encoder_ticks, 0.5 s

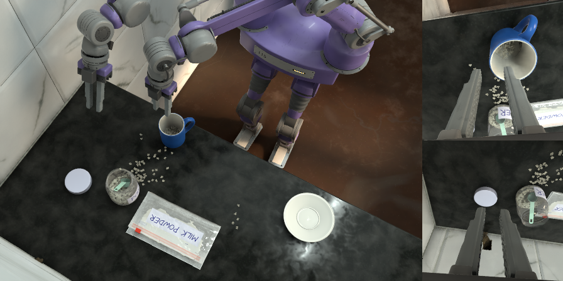R joints 20 26 94 15 63 -31, 634 -354 217, 43 6 -90, -13 99 0, 19. L joints -38 39 95 -6 82 35, 521 -211 147, 10 0 -99, 5 100 0, 30. Torso joints 329. Camera 1043 224 1346, -38 -20 -90, -49 87 1
2273,2342,3119,2214,2768,1697,19,1620,2497,3131,1979,2979,2451,30,329

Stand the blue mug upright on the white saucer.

2273,2342,3119,2214,2768,1697,19,1625,2526,3197,1980,2978,2446,30,329
